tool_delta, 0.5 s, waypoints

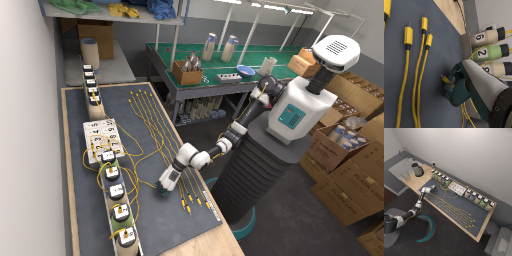R 37 854 453, -42 91 9, -21 0 -98, 0, tips 18 37 105, 19 59 107, 7 45 64, -10 43 57, -22 42 52. Base. Camera 870, 15 68 71, 98 -21 0

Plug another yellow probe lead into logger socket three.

R501501501517502536499t500501500i500498498m500500501r500500499l500500500 B500500500
